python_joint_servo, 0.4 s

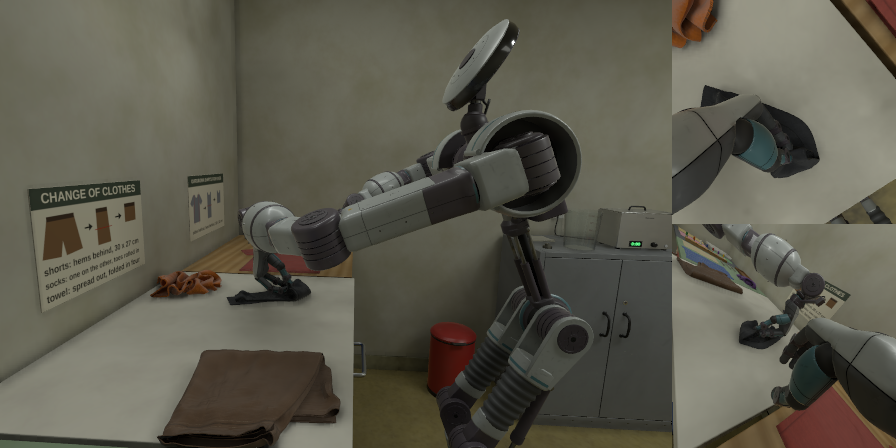R joints 68 91 -72 123 113 -14 -42, 550 -343 945, 24 25 -94, 67 65 34, 46, tips 22 25 153, 30 91 154, 6 91 154. L joints 89 7 -78 68 79 -101 49, 646 -124 880, -80 15 -59, -58 11 81, 0, tips 21 -47 153, 30 -65 155, 6 -61 154. Torso joints 489. Base. Camera 429 1073 1291, 5 -99 -16, -100 -5 2
right.servo_j([1.179, 1.596, -1.254, 2.150, 1.981, -0.242, -0.727])
right.gripper.move(0.046)
right.move_thumb(0.022, 0.025, 0.153)
right.move_index(0.030, 0.091, 0.154)
right.move_middle(0.006, 0.091, 0.154)
left.servo_j([1.557, 0.124, -1.353, 1.189, 1.373, -1.769, 0.855])
left.gripper.move(0.000)
left.move_thumb(0.021, -0.047, 0.153)
left.move_index(0.030, -0.065, 0.155)
left.move_middle(0.006, -0.061, 0.154)
torso.move(0.489)
base.move(0.000, 0.000, 0.000)

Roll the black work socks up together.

right.gripper.move(0.045)
right.move_index(0.029, 0.092, 0.154)
left.servo_j([1.560, 0.127, -1.350, 1.194, 1.364, -1.760, 0.862])
left.move_thumb(0.024, -0.071, 0.142)
left.move_index(0.029, -0.049, 0.148)
left.move_middle(0.006, -0.060, 0.151)
